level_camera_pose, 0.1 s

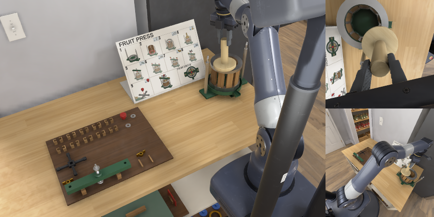R 234 739 1197, 9 99 -7, 74 -11 -66, 31. Base. Camera 1041, -3 68 73, 100 4 0
R559685549509599493574489434031 B500500500

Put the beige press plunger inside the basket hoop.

R565685560503600500569498428020
